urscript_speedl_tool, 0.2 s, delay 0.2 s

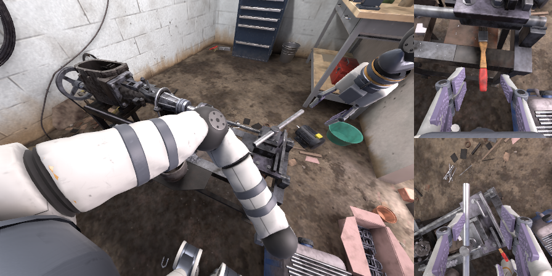R 374 291 340, 4 94 34, 58 25 -77, 60. L 188 542 142, 18 82 55, 95 0 -31, 59. Camera 598, 0 78 62, 100 0 0

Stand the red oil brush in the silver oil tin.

speedl(in_tool([0.000, 0.000, 0.000, 0.00, 0.00, 0.00]), a=5) # right
rq_move(127) # right
speedl(in_tool([-0.023, -0.002, 0.068, 0.00, 0.00, 0.00]), a=5) # left
rq_move(159) # left
